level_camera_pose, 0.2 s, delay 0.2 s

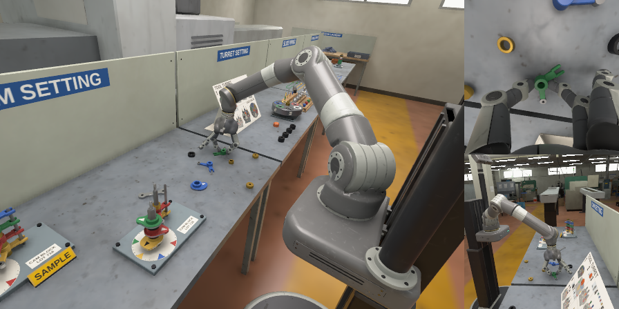R 9 606 1100, -4 100 1, -96 -4 26, 23, tips 0 -25 175, 30 108 170, 0 21 177, -30 107 171. Base. Camera 1482, 4 50 87, 100 -9 0
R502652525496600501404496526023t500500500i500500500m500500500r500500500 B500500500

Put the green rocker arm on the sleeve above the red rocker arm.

R502645525496600501404496527008t500505499i500500499m500491497r500502499
